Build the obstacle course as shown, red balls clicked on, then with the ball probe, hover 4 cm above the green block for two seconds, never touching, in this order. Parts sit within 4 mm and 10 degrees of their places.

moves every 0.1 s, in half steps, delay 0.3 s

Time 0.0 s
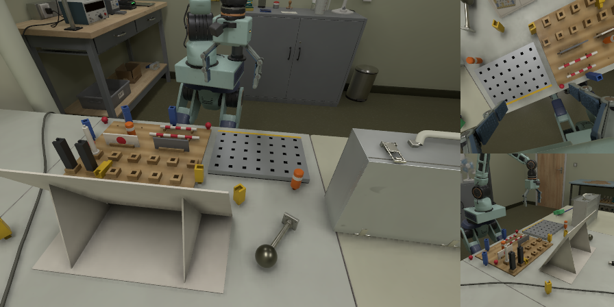C539 R502573428500600501403500525138e475465502

hold
R494500500
R482500501500502500500
R462498501500504500500
R444496502500504500500
R424496503500506500500
R406496505500510500500
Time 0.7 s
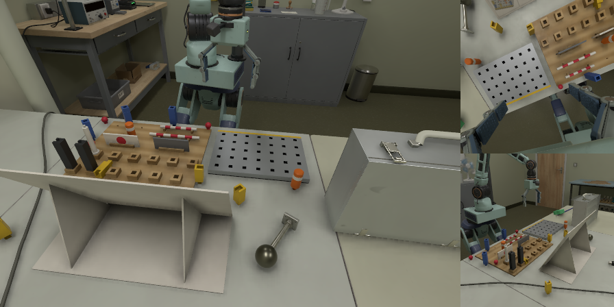C539 R499573428500600501404500526138e475465502

R396496503500514500500
R392496506500514502500
R394494503500516502500
R392494504500518502478
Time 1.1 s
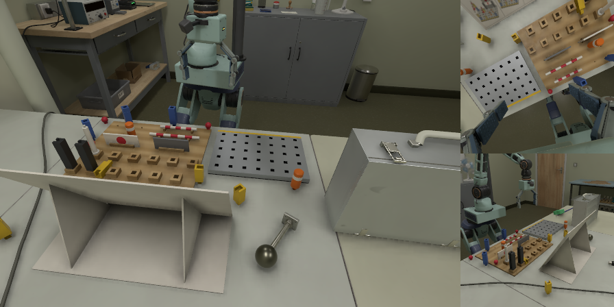C539 R485573429500600501405500531138e472464506

R392496504500518502500
R392496506500518502460
R394496505500518502460
R392496506500518502460
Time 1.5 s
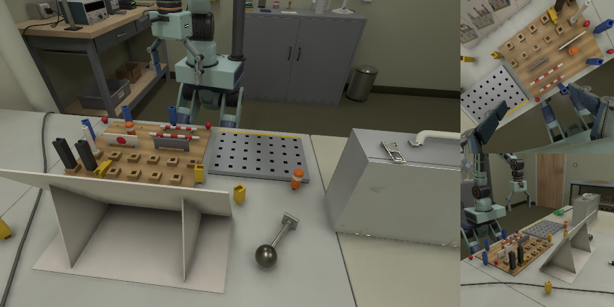C539 R458571430501600500410500544134e468463508

R394494503500518502460
R392496504500520502460
R392496504500520502473
R392498506500520502500
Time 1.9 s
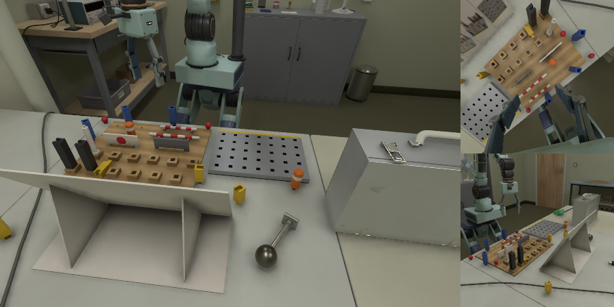C539 R435570431501600500417500555080e465464506

R394502505500518502500
R394508503500518502500
R394520503500516502500
R398532503498516502500
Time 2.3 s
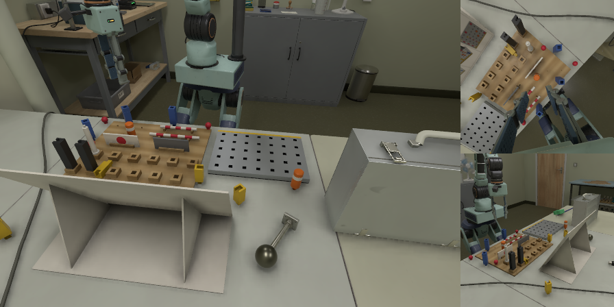C539 R415570431501600501425500566046e459466499

R406548505498516502500
R420564504498514502500
R438574502500512502500
R458576501500510502500
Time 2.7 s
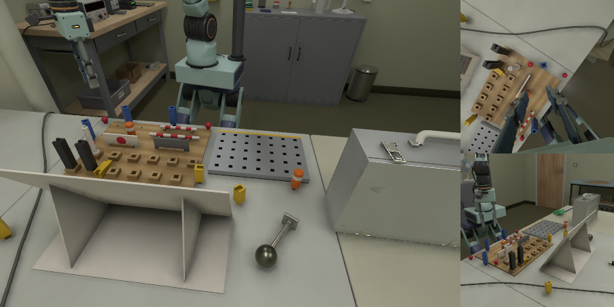C539 R392574432501600501434500575046e449471490

R478568500498508502500
R490558499
R496544500498502502500
R500530500500502502500
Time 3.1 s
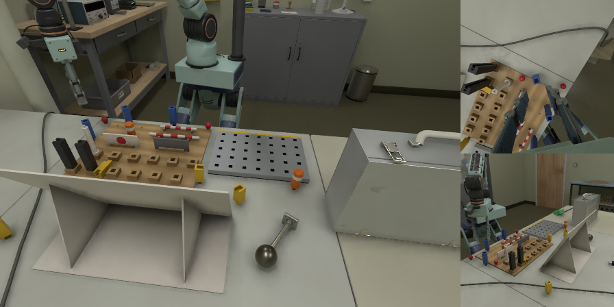C539 R377591433501600501441500581046e439479481

R502518500
R502512498500500500500
hold
R500502500
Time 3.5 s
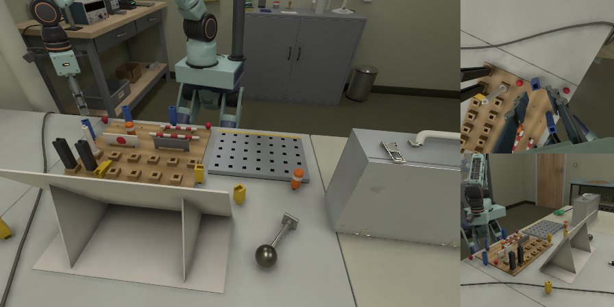C539 R377599433500600500443500582046e437482478

hold
hold
hold
R498506498
R496512496
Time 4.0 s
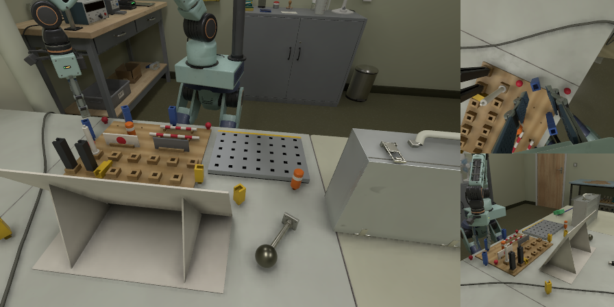C539 R377601433500600500443500582046e436483477

R495522492500498500500
R495530492500496500500
R496536494
R498536498
R498530500
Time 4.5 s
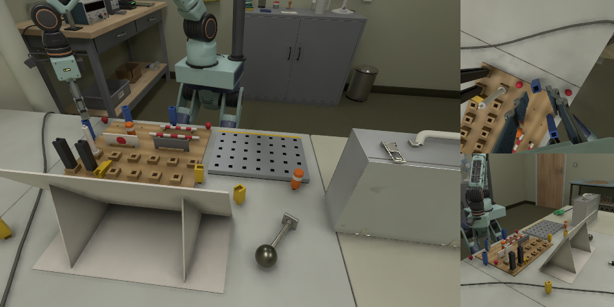C539 R376603432500600500443500582046e435484476

R500524502
R500518500
R500512500
R500506500
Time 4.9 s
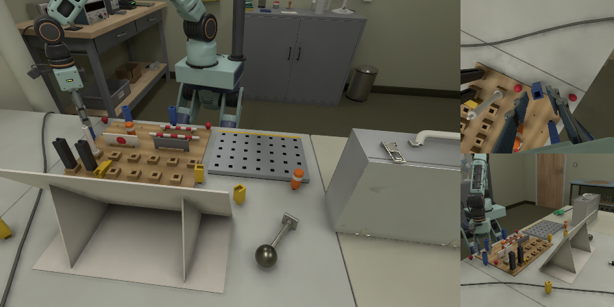C539 R376611431500600500442500581046e432487473

hold
hold
R500500500500500500466
hold
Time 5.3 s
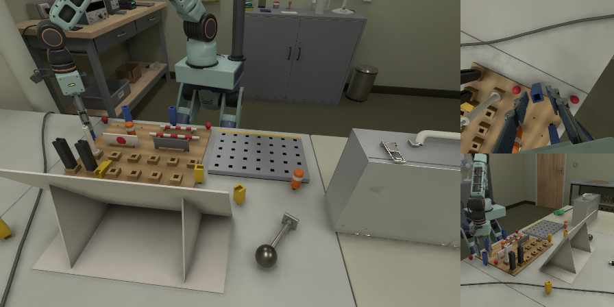C539 R375613431500600500442500581046e432489472

hold
hold
hold
hold
hold
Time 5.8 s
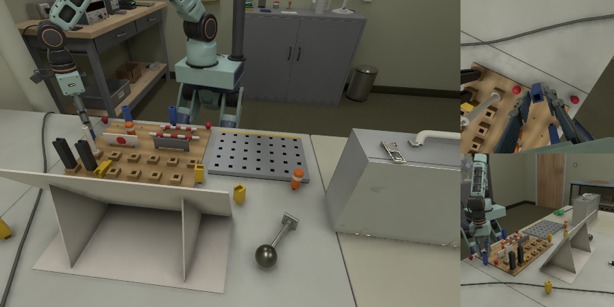C539 R376614431500600500442500581035e431489472

hold
hold
hold
R500488500
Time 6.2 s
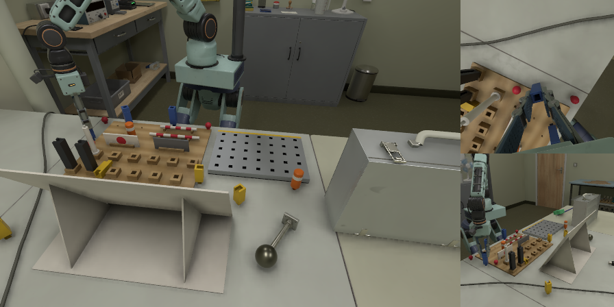C539 R376614431500600500442500581023e431489472

R502472500
R506452500500498500500
R514434497500496500500
R541422491500494498500
R571420483500492498500
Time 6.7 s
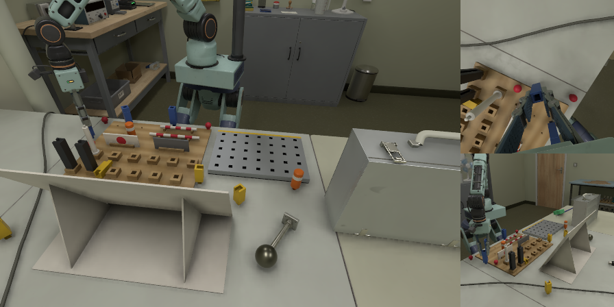C539 R376610431500600500442500581023e432487473

R597436477502490500500
R610456474502488500500
R620472471502486500500
R624482471500484498500
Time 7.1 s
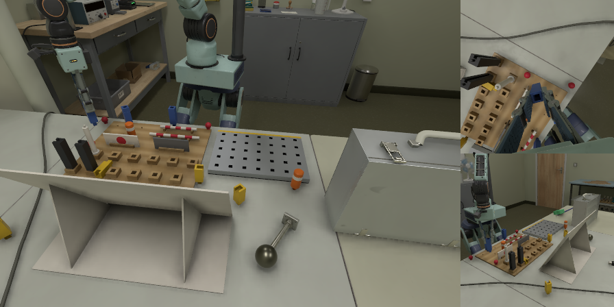C539 R384595429500600499438501579023e441479479

R628492469500484498500
R626498471500484498500
R626500469500482498500
R626500471500482498500
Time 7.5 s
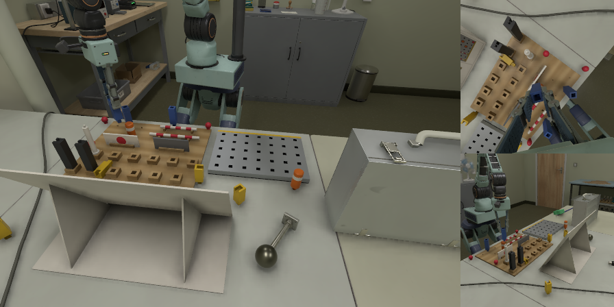C539 R413588423499600500429500571023e454472485

R626500471500482500500
R624500471500482500500
R626500471500482498500
R624500471500482498500
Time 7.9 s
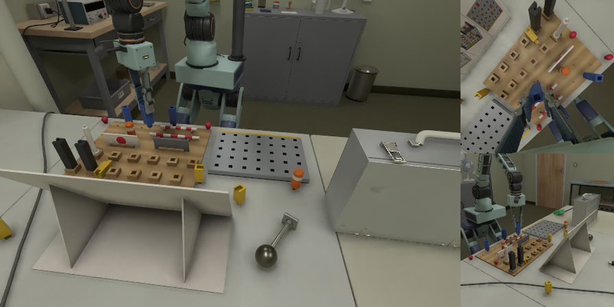C539 R437588417500600500422500562023e462470487

R624498471500480498500
R626498471500480498500
R626500471500482498500
R626500469498482498500
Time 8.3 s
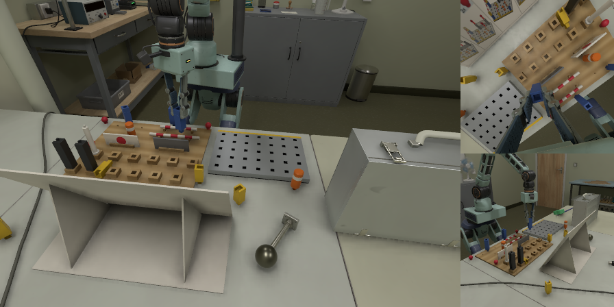C539 R464588411499600500414499551023e470470485

R624500471498482500500
R624500471498482500500
R624500471500482498500
R626500471500484498500
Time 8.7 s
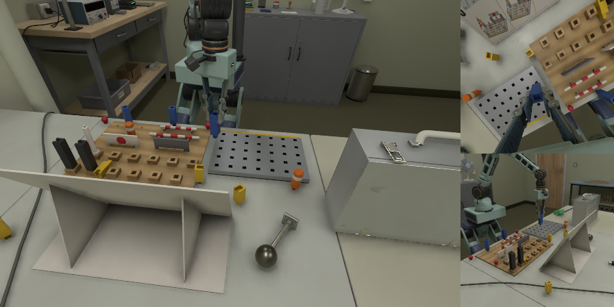C539 R491588405499600500408499538023e478474480

R626502471498484498500
R626506471498486498500
R624512471498486500500
R618520472500488500500
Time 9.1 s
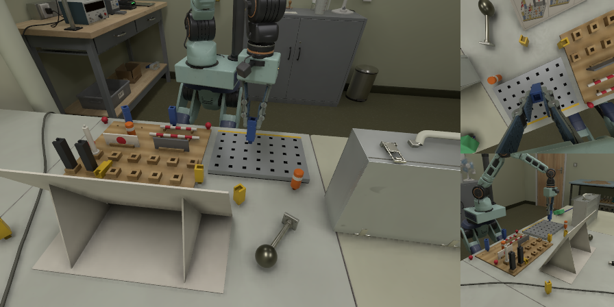C539 R522588398499600500403499525023e488480472

R607530476500490498500
R587538480498492498500
R559546486498494498500
R533550492498496498500
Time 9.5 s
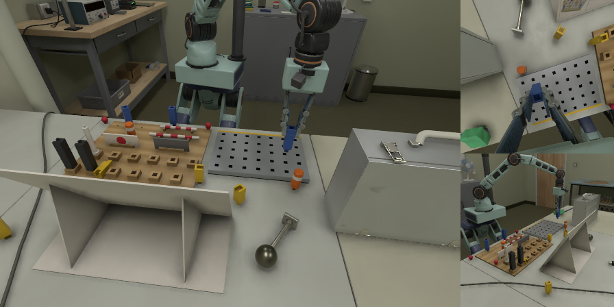C539 R548591392499600501401499515023e502493464

R514542495
R504528498498498498500
R500518500
R498510500
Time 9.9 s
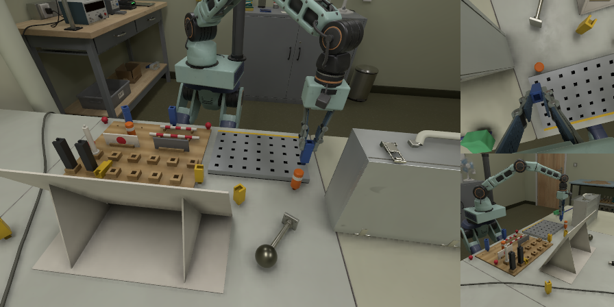C539 R559600390499600500401499511023e510505458

R498504500
R500502500
hold
R500500500
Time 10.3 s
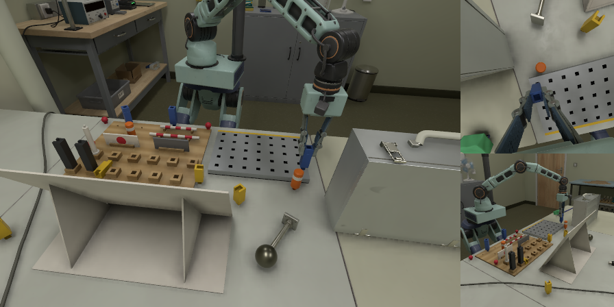C539 R560604389500600499401500510023e511506458

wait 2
R500502500
R500506498
R498512498502500500500
R498512498
R498512500
R500510500
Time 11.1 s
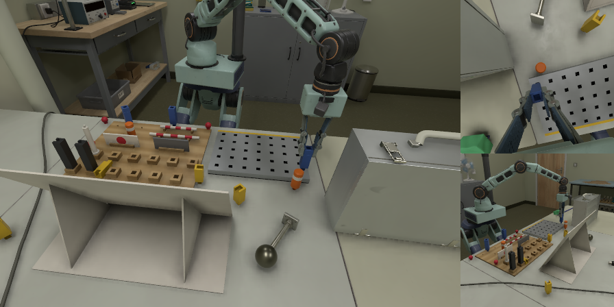C539 R560605389500600499401500510023e511507458

R500512500
R500512500
R498510500
R498510500
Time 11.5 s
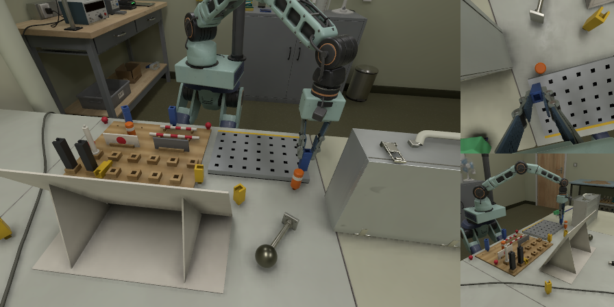C539 R559608389500600500401500510023e511508457

R500512500
R500512500
R500510500
R500510500
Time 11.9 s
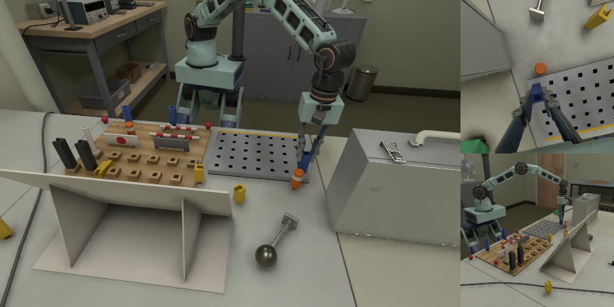C539 R559610389500600500401500510023e511509456

R500510500
hold
R500500500
hold
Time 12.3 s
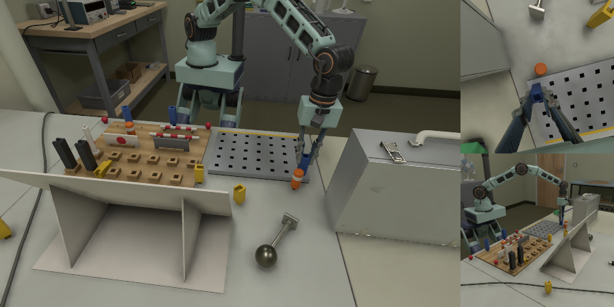C539 R559612389500600500401500510023e511510456

hold
hold
hold
hold
R500502500500500500514
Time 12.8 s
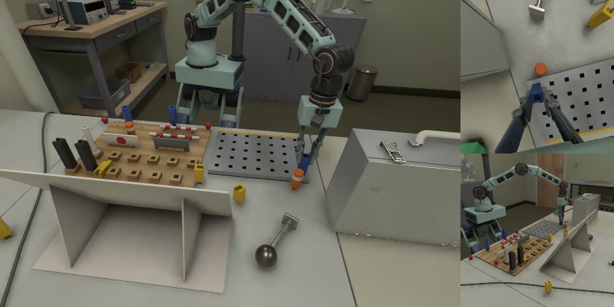C539 R559612389500600500401500510023e511510456

R500502500500500500511
hold
hold
R500498500
R500492500
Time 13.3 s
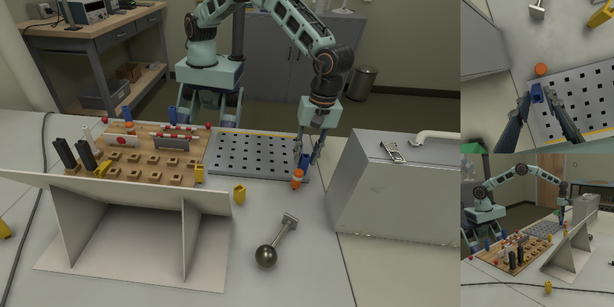C539 R559613389500600500401500510034e511510456

R500480500
R500462498500496500500
R498446496500490500511
R491444485500480500500
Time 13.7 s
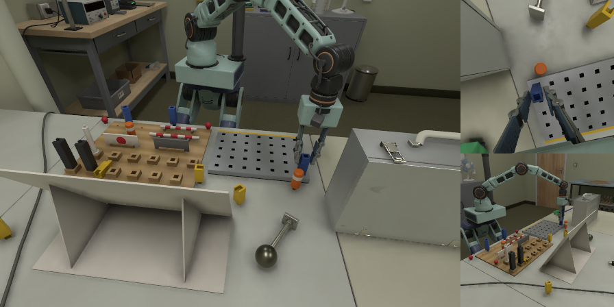C539 R559612389500600500401500510034e511510456

R484452469500470500515
R479474459502468502500
R477494458500470502500
R479510463500474500500
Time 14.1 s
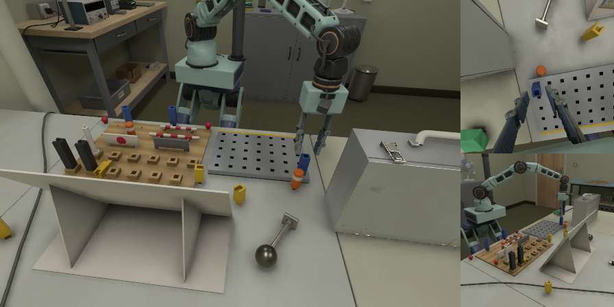C539 R558601387500600500400500499048e509507457

R482518471500480500500
R488524479500486500500
R497524490
R498518498
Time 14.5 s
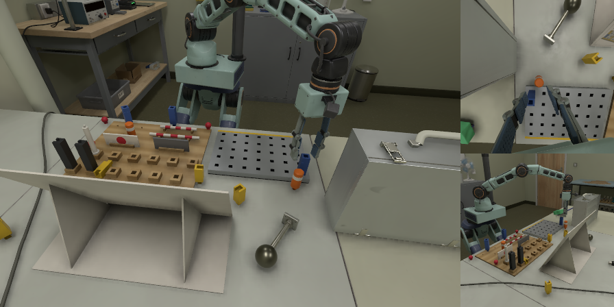C539 R553600378500600500402500478049e507513452

R498510498
R500506498
hold
hold
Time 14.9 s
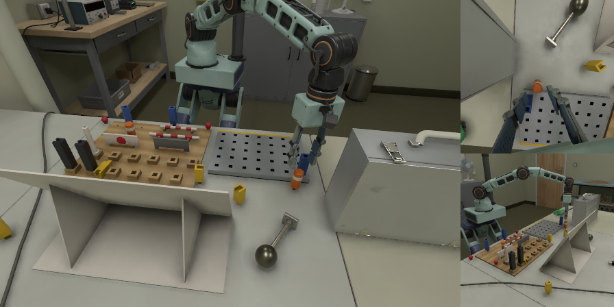C539 R552604377500600500403500474049e507517450

R500500502500498500500
hold
R500500500500500500500
R500504498
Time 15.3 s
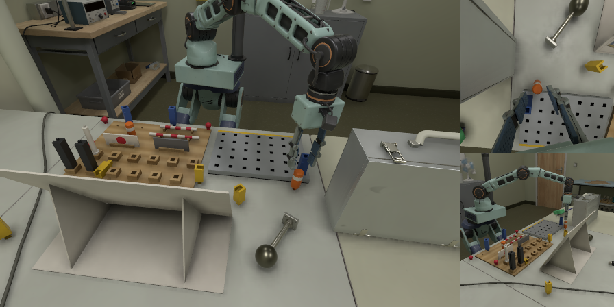C539 R552605376500600500403500474049e507517450

R498510500
R498520500
R500528498
R500534498
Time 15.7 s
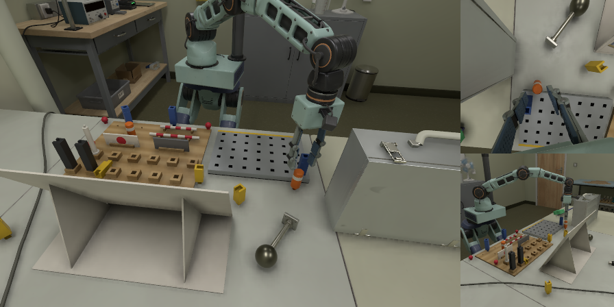C539 R552605376500600500404500474049e507517450

R500534500
R500532500
R500528500
R500520500
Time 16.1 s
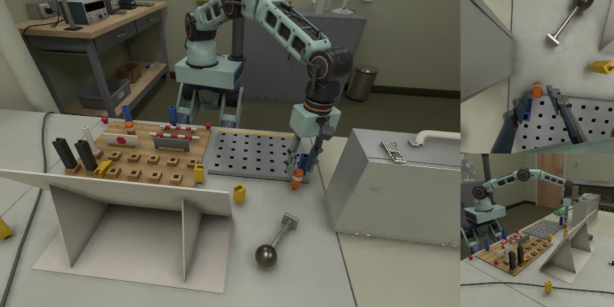C539 R552611376500600501404500474049e507519449

R500512500
R500506500
hold
R500500500500500500466
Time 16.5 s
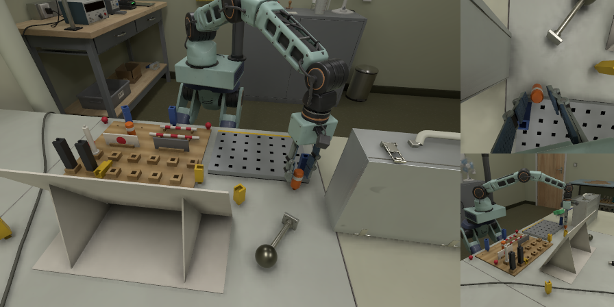C539 R552617376500600500404500474050e508522448

hold
hold
hold
hold
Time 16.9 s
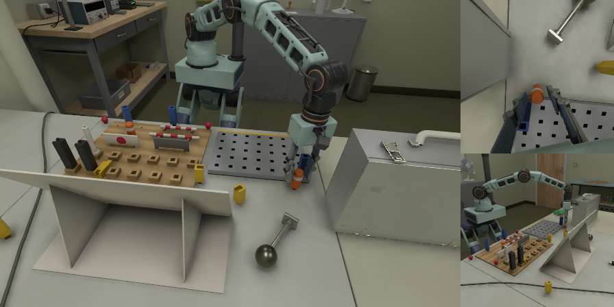C539 R552617376500600500404500474049e508522448

hold
hold
hold
R500488500
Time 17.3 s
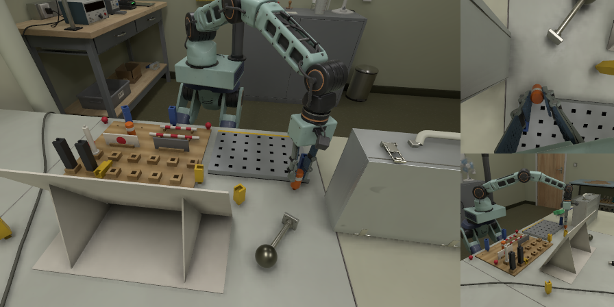C539 R552617376500600500404500474026e508522448

R500474500
R496452502
R488436507500498500500
R463430519500496500500
R438434530500494500500
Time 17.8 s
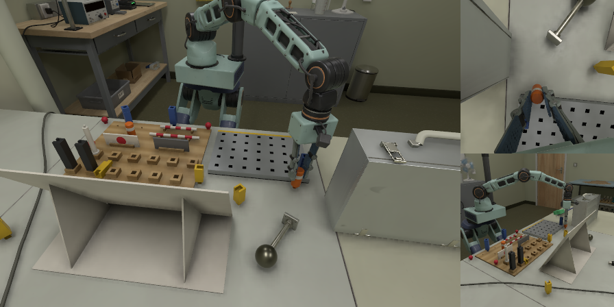C539 R552615376500600500404500474026e507521448

R419454542500494500500
R409478551502494502500
R412494560502494502500
R421500572502494502500
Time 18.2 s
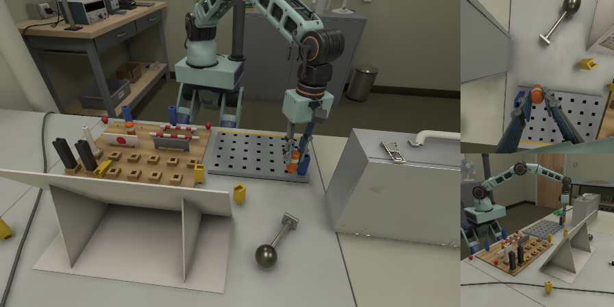C539 R545601380500600499404500471026e501506453

R436500587502492502500
R453500596502492500500
R469502604502494500500
R483504605502494502500
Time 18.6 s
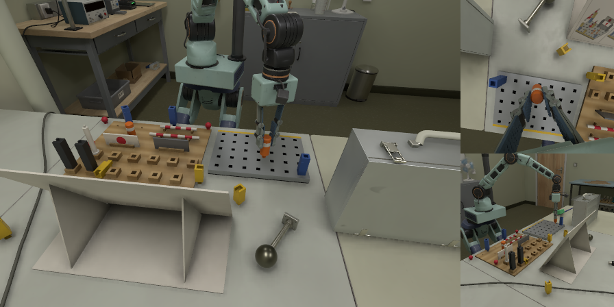C539 R526598393500600499406500467026e489488463

R493514597
R496524581502496502500
R498536554
R498540530502498500500
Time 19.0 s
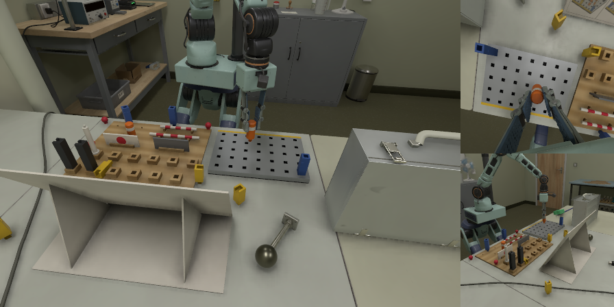C539 R519599414500600499408500462026e484476477

R499536512
R500526502
R500516500
R500510500
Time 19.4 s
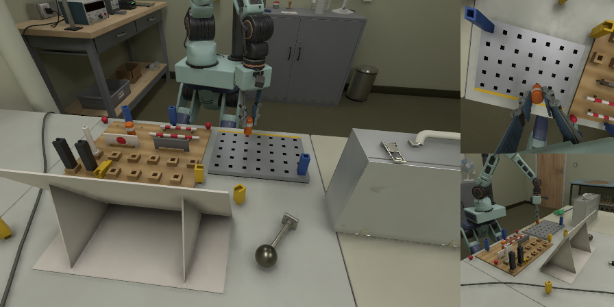C539 R518604427500600499408499460026e484474481

hold
hold
hold
R500502500
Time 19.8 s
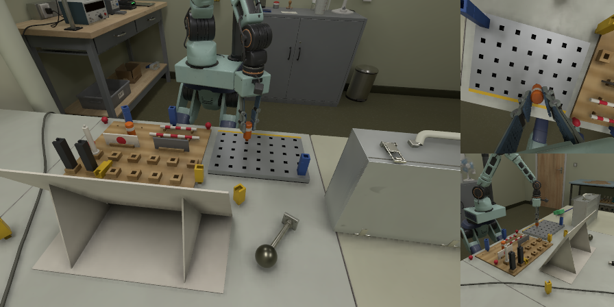C539 R518610427500600500408500460026e485476479

R500508500
R500510498
R500510498
R500510500
R500512500
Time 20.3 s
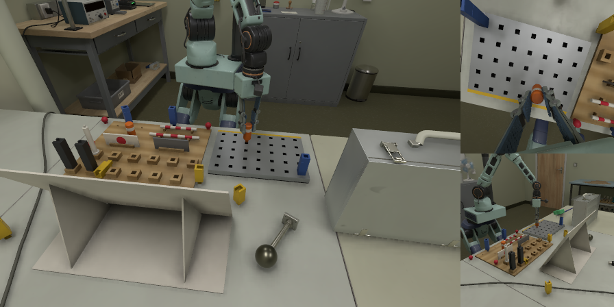C539 R518611428500600500408500460026e485476478

R500512500
R500512500
R500512500
R500510500
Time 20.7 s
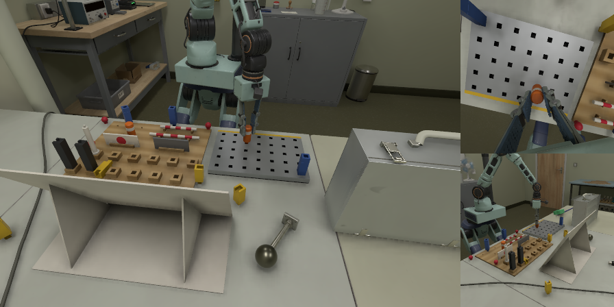C539 R518613427500600500408500460026e486477477

R500510500
R500510500
R500510500
R500500500
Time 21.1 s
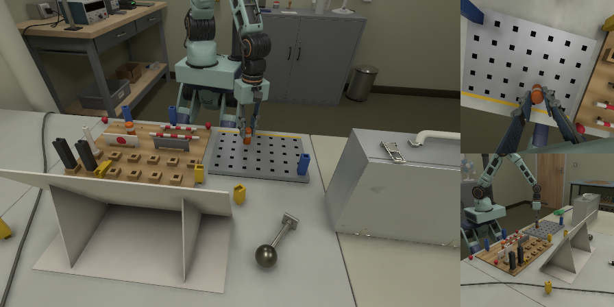C539 R518616427500600500408500460026e487478475

hold
hold
hold
hold
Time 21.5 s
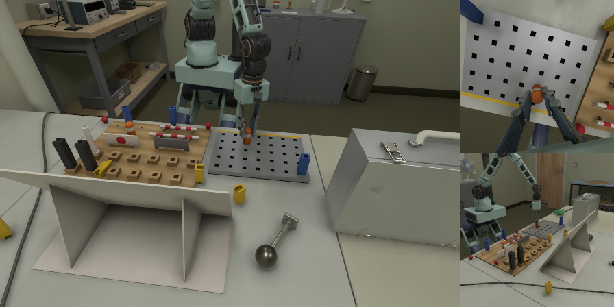C539 R518616427500600500408500460026e487478475

hold
R500500500500500500515
R500500500500500500511
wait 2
R500496500
R500484500
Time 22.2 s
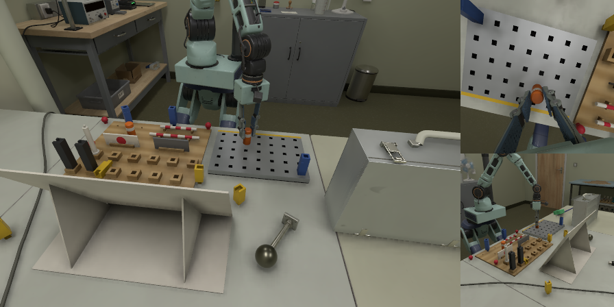C539 R518616427500600500408500460033e487478475

R498466500
R494446500500502500500
R480432501500506500500
R456426503500510500500
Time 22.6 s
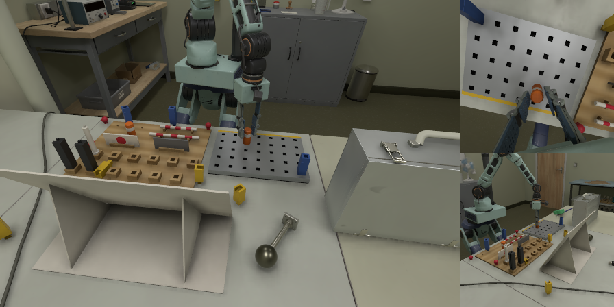C539 R518614427500600500408500460037e486478476

R430432503500514500500
R410448502502516500500
R400466505502518500500
R394478503500520500500
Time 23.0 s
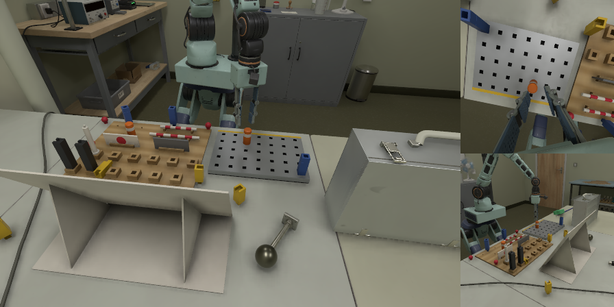C539 R513601428500600499407499463037e481471485

R392486506500520500505
R390492504502520502500
R390496504502522502509
R390500504500522502500
